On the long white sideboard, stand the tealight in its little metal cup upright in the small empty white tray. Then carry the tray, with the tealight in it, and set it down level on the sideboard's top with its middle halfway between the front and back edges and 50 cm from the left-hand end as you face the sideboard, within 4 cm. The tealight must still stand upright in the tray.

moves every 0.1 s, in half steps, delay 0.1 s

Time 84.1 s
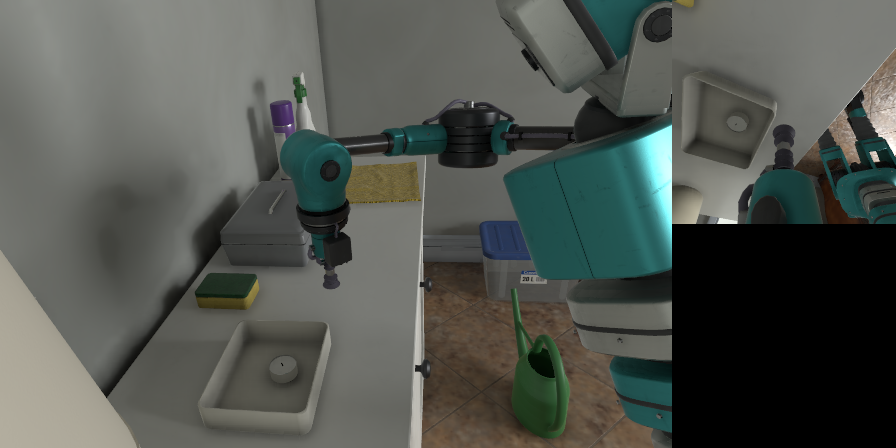C527 R493597398499600500586500551040e547562438

R524492518e520484527
R510498507e507492510
hold
hold
hold
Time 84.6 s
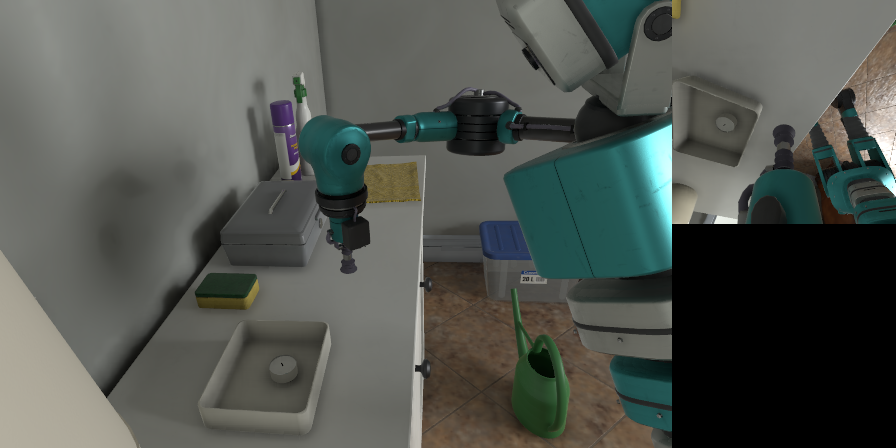C527 R497595401500600500586500551040e552559444

hold
hold
hold
hold
hold
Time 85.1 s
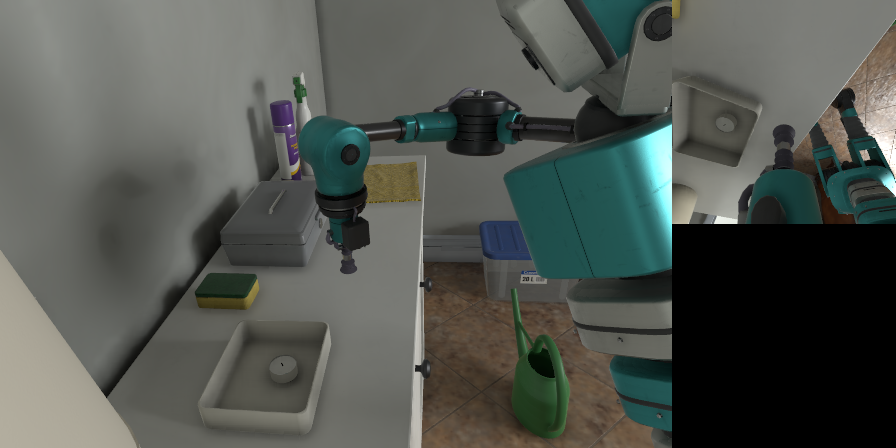C527 R497595401500600500586500551040e552559444

hold
hold
hold
hold
hold
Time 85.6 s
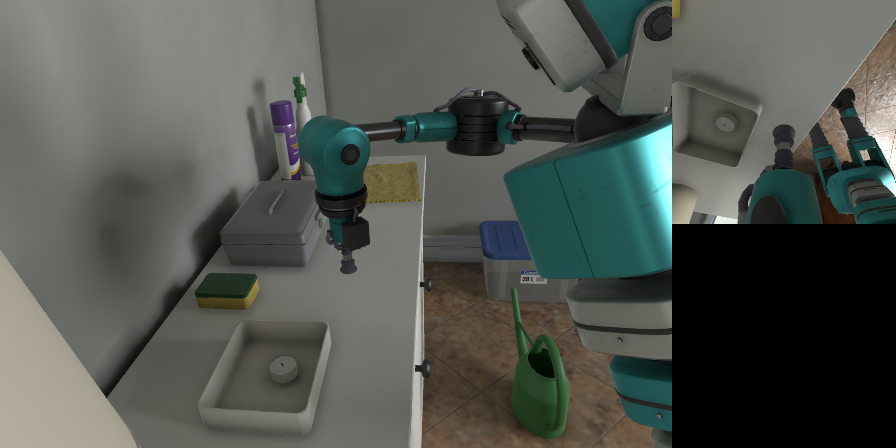C527 R497595401500600500586500551040e552559444

done
